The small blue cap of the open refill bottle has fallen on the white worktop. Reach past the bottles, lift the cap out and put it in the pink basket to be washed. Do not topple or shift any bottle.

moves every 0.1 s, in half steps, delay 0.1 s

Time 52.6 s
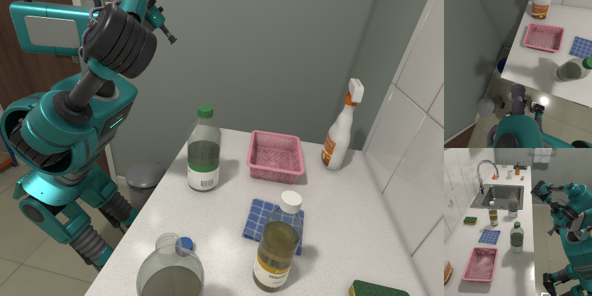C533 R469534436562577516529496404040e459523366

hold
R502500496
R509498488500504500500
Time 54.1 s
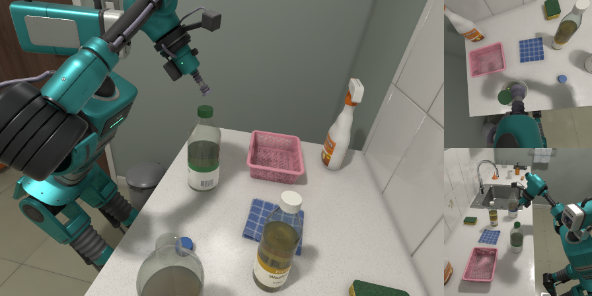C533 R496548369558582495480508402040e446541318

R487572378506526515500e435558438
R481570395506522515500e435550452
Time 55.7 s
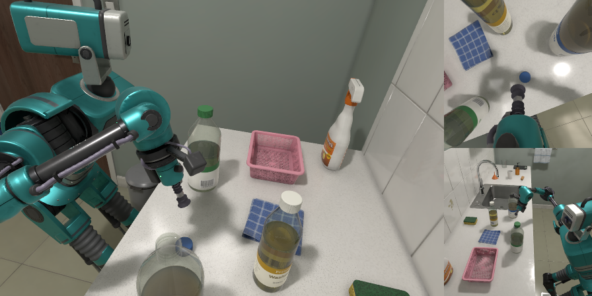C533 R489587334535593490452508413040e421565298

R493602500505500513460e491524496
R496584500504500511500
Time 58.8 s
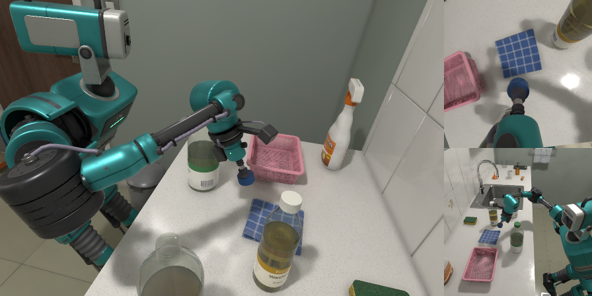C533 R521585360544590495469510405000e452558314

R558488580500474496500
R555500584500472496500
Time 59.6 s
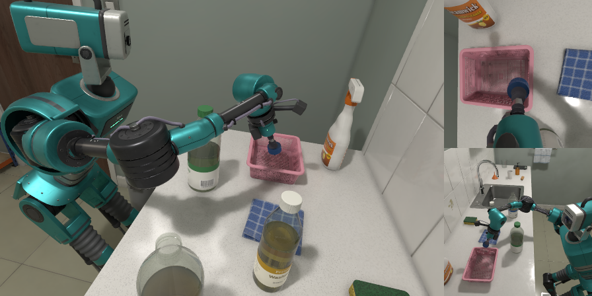C533 R542590396546588513507511401000e474561340

R514566548499486503500
R511562531499492505500
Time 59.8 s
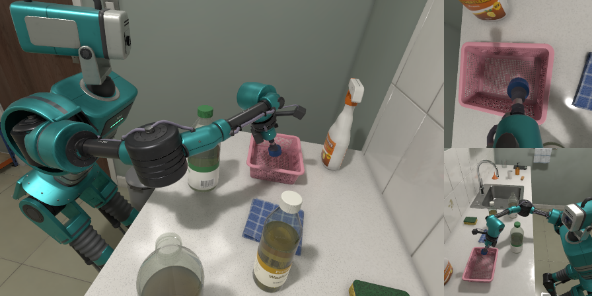C533 R545599405544588517516511402000e478567347

R509556516499498505500
R508544507499500505500
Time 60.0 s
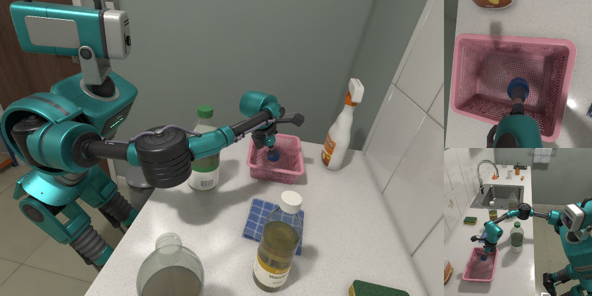C533 R546605407541590517518511402000e479570350

R505530501497500506500
R503520501
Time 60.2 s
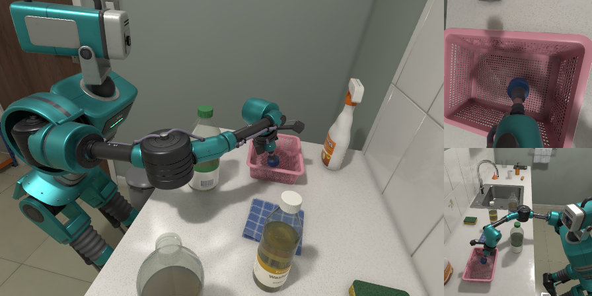C533 R547609408540590517518510402000e479572350

R501512502
R501506502
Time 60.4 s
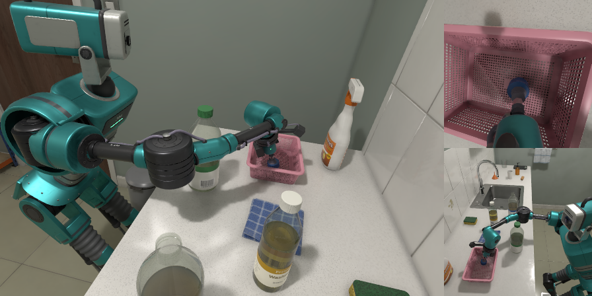C533 R547612408538591516518509402000e480573352

hold
hold
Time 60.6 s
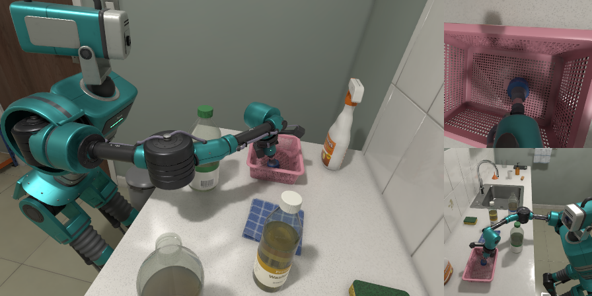C533 R547612408538591516517509402000e480573352

R502502499500500500530
hold
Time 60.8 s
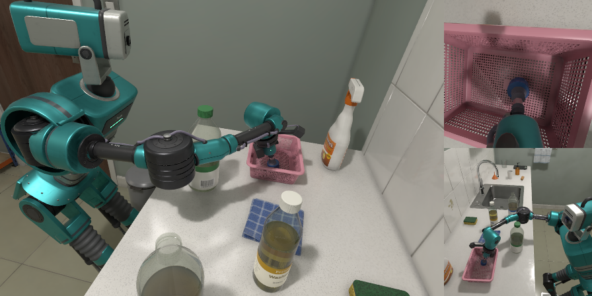C533 R547612408538591516517509402000e480573352

R500502500
hold
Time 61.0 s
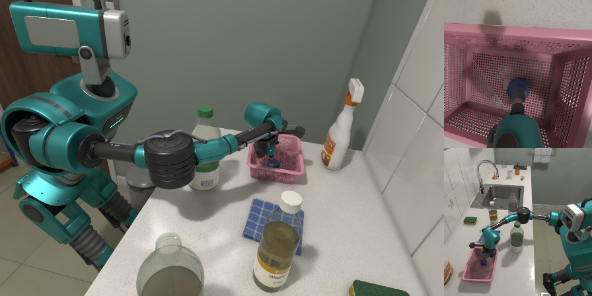C533 R547612408537591515517509402040e480573352

R500500500
R500494500
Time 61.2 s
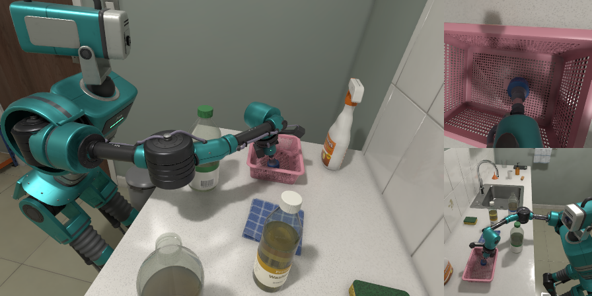C533 R547612408538591515517509402040e480573352

R499482498
R496458498502500499500
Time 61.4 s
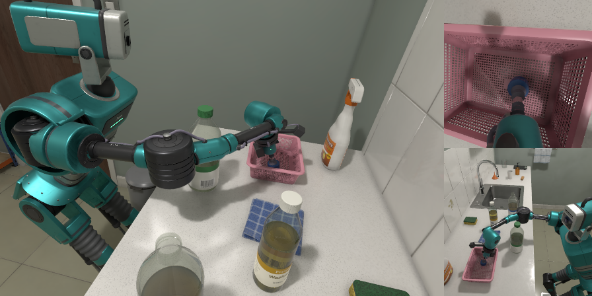C533 R547611408538591515517509402040e480573352

R491434496502500496500
R484416493501500495500
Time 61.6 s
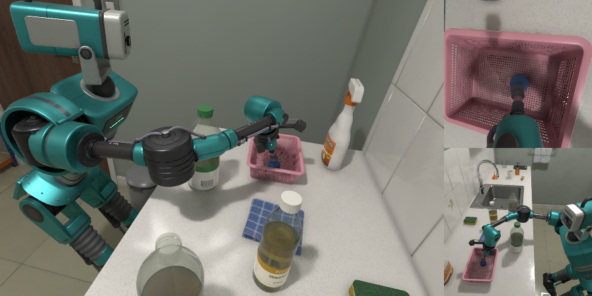C533 R546603408539591516517510402040e479569351

R479404491503500494500
R475402489503500494500e480446477
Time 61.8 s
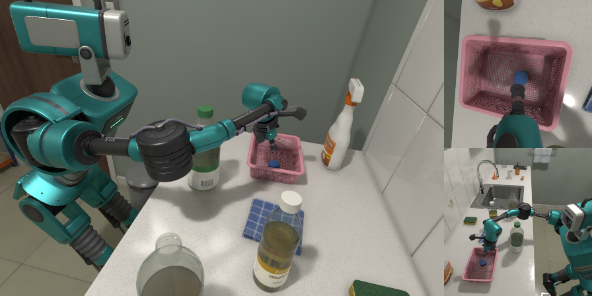C533 R544595407540590517518510402040e478566350

R473406490502500492500
R476418491503500494500
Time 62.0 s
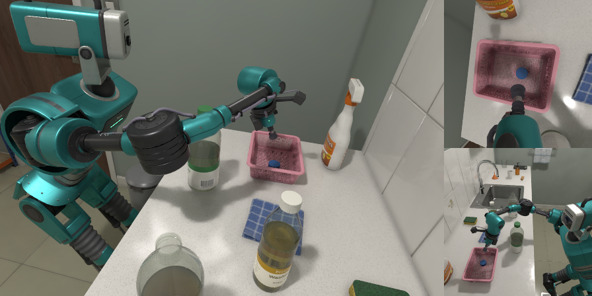C533 R541585406543588518518511402040e476560347

R479438491502500496500
R488466495501500497500
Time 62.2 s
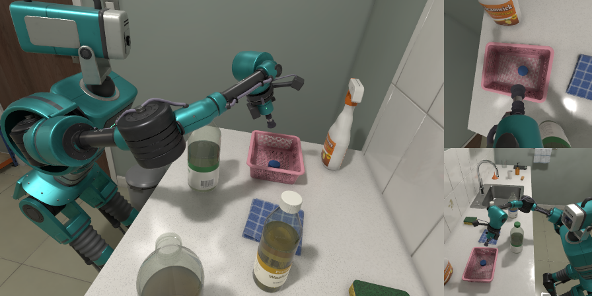C533 R538575404545587519518512402040e474554345

hold
R500500500
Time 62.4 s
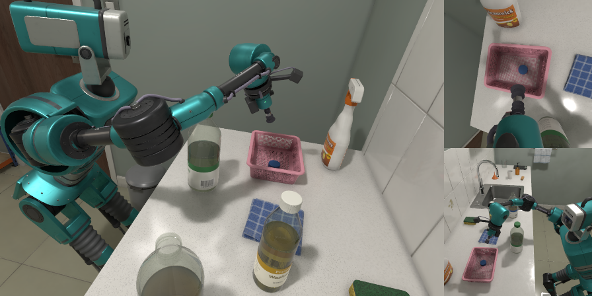C533 R538573404546587519518512402040e473554344

hold
hold
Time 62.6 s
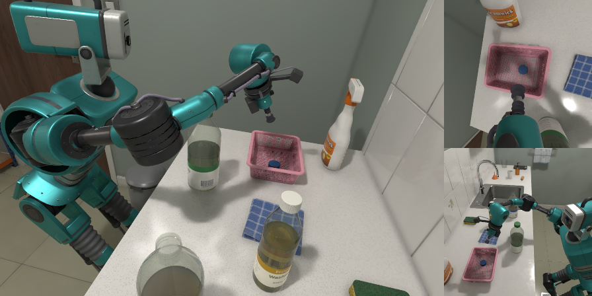C533 R538573404546587519518512402040e473554344

hold
hold
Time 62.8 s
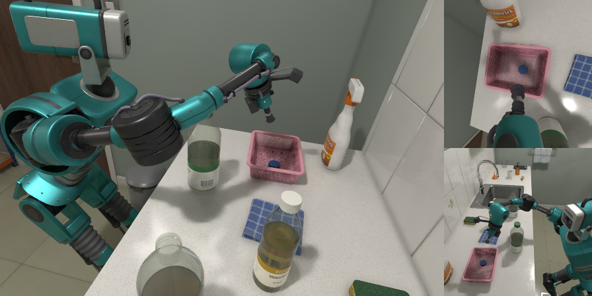C533 R538573404546587519518512402040e473554344

hold
hold
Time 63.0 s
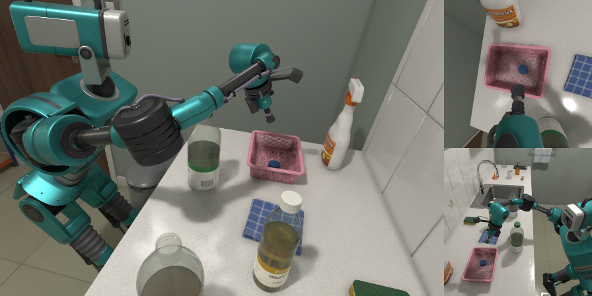C533 R538573404546587519518512402040e473554344

hold
hold
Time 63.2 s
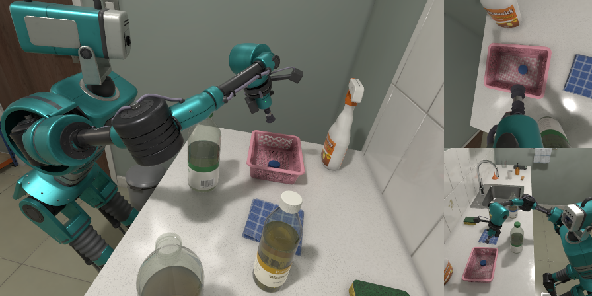C533 R538573404546587519518512402040e473554344

done
